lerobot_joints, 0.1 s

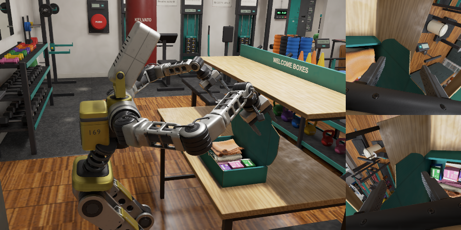R joints 104 55 -82 92 83 -71 -55, 584 -258 300, 63 18 -75, -76 -1 -64, 70. L joints 107 49 -87 92 81 -70 -47, 590 218 298, 64 -16 -75, 76 1 64, 70. Torso joints 315. Base. Camera -65 -1321 750, 23 91 -33, 97 -24 2
{"right_j1.pos": 104.4, "right_j2.pos": 54.7, "right_j3.pos": -81.9, "right_j4.pos": 92.2, "right_j5.pos": 83.4, "right_j6.pos": -71.4, "right_j7.pos": -54.7, "right_grip.pos": 64, "left_j1.pos": 107.3, "left_j2.pos": 49.2, "left_j3.pos": -86.5, "left_j4.pos": 92.5, "left_j5.pos": 81.3, "left_j6.pos": -70.3, "left_j7.pos": -46.7, "left_grip.pos": 64, "t1.pos": 314.8, "forward.pos": 0.0, "left.pos": 0.0, "turn_left.pos": 0.0}

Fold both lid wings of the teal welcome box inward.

{"right_j1.pos": 104.1, "right_j2.pos": 53.3, "right_j3.pos": -81.8, "right_j4.pos": 89.9, "right_j5.pos": 83.1, "right_j6.pos": -71.0, "right_j7.pos": -55.5, "right_grip.pos": 64, "left_j1.pos": 107.3, "left_j2.pos": 49.2, "left_j3.pos": -86.5, "left_j4.pos": 92.5, "left_j5.pos": 81.4, "left_j6.pos": -70.3, "left_j7.pos": -46.7, "left_grip.pos": 64, "t1.pos": 314.8, "forward.pos": 0.1, "left.pos": 0.0, "turn_left.pos": 0.0}
